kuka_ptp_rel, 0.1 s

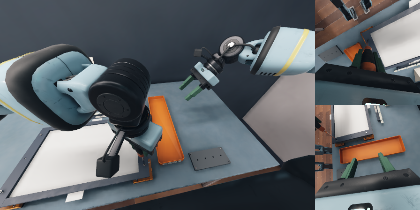R joints 140 53 -116 97 -41 60 118, 516 -195 214, 1 64 -77, 100 0 1, 62. L joints 122 15 -81 122 102 -95 -111, 315 10 193, 1 0 -100, 63 77 0, 29. Torso joints 431. Base. Head -10 45. Camera 180 -14 494, 70 -13 -70, -18 -98 0

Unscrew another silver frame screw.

R: PTP_REL {A1 0.24, A2 0.04, A3 0.05, A4 0.08, A5 -0.01, A6 0.09, A7 0.13}
L: PTP_REL {A1 1.73, A2 0.38, A3 -1.21, A4 0.10, A5 0.81, A6 1.48, A7 12.26}
L: GRIP(0.0)
SET_torso({t1 -0.9})
